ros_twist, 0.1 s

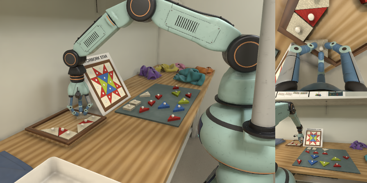R 609 131 38, 0 -1 -100, 98 20 0, 24, tips 0 -21 146, 17 10 146, -18 10 146. Base. Camera 16 740 419, 42 -85 -33, -90 -44 1

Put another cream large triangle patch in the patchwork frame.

twist: {linear: {x: -0.008, y: 0.002, z: 0.078}, angular: {x: 0.00, y: 0.00, z: 0.00}}
gripper: {position: 0.021}
thumb: {thumb_x: 0.000, thumb_y: 0.038, thumb_z: -0.013}
index: {index_x: -0.039, index_y: -0.028, index_z: -0.018}
middle: {middle_x: 0.044, middle_y: -0.023, middle_z: -0.018}
cmd_vel: {linear: {x: 0.000, y: 0.000}, angular: {z: 0.00}}
